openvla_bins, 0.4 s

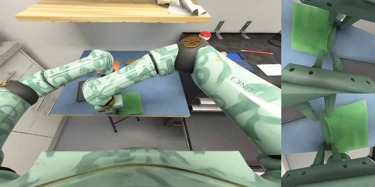R -122 86 486, 8 45 89, 98 -18 0, 23. L -132 4 535, 12 67 74, -98 17 1, 27. Base. Head 0 58. Camera 1301, 0 -53 -85

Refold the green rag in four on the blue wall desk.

119 130 127 126 121 134 54 118 129 128 127 119 133 55 128 128 128 128 128
